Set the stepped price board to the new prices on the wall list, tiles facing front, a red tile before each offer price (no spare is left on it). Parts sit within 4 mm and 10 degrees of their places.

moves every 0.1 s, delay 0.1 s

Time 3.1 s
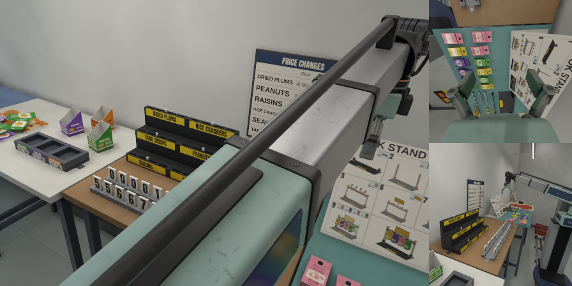C529 R586580385500600500549500587096e571529367

hold
B504500500
B514500500
B528500500
B542500500
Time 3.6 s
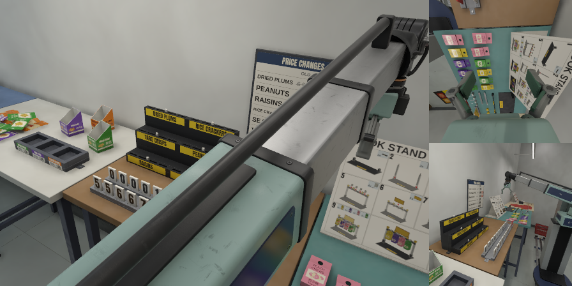C529 R582580387500600500549500587096e566530369

B553500500
B560499500
B563499501
B562500501
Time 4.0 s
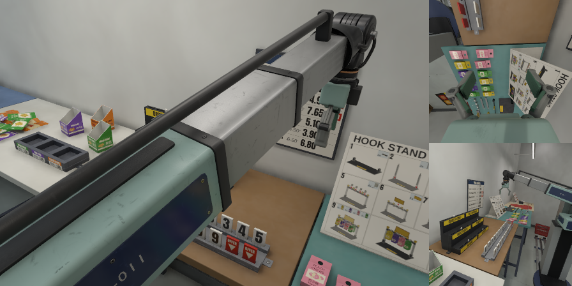C529 R560580400500600500548500587096e545530381

B558500500
B550500500
B540500500
B527500500
